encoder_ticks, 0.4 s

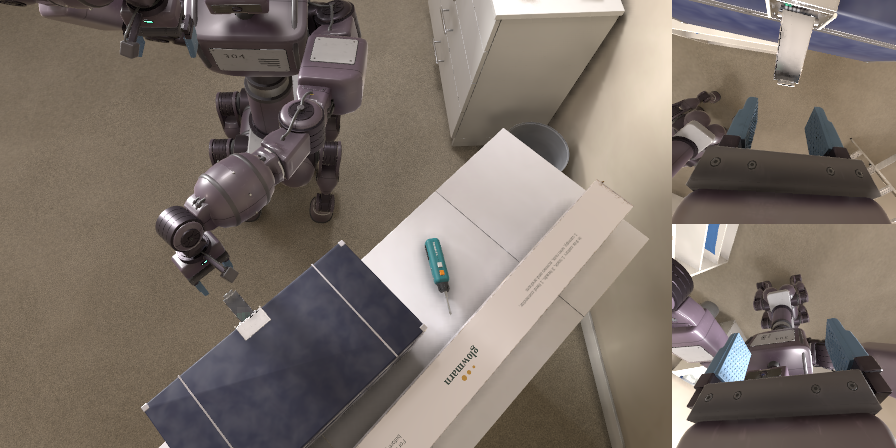R joints 160 65 -89 99 -38 105 -107, 449 -97 555, 0 0 -100, 0 -100 0, 94. L joints 119 19 -76 37 -100 95 -95, 824 -21 270, 23 20 -95, 68 -73 1, 60. Torso joints 176. Camera 1157 242 1306, -41 0 -91, -2 100 0
3864,2792,1041,3177,1619,3248,826,94,3397,2263,1189,2474,911,3132,971,60,176

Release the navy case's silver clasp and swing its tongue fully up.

3865,2792,1041,3177,1620,3248,827,94,3425,2264,1197,2496,923,3164,995,60,176
